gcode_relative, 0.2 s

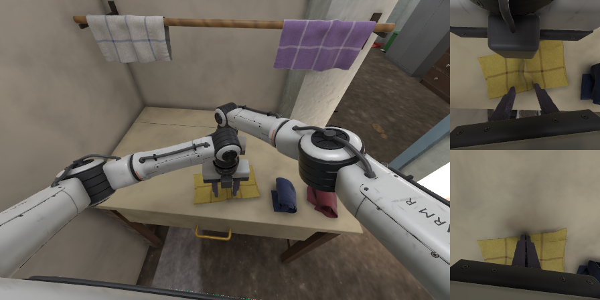R 533 41 794, -8 0 -100, -1 -100 0, 2. L 426 34 816, 5 1 -100, 17 -99 0, 52. Base. Head 6 49. Camera 147 8 1359, 66 7 -75, 10 -100 0

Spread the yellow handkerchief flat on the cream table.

T1 G91 G1 X0.0 Y0.0 Z0.0 A0.0 B0.0 C0.0 S0.0
T2 G91 G1 X0.4 Y0.0 Z-0.5
